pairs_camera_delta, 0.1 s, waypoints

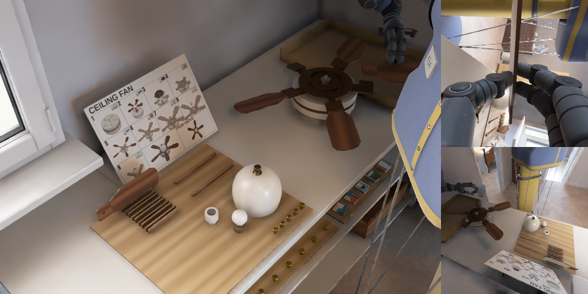R 590 -291 1738, -13 83 -55, -6 -56 -83, 0, tips 0 -11 175, 15 9 178, -15 9 177. Base. Camera 1996, -3 -75 -66

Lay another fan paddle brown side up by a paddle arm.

position x=+14 y=-5 z=+6 rotation rx=-1.2 ry=+0.3 rz=+0.5 thumb thumb_x=+0 thumb_y=+37 thumb_z=-24 index index_x=+0 index_y=-31 index_z=-18 middle middle_x=+0 middle_y=-30 middle_z=-17 | base forward=+0 left=+0 turn_left=-0.1
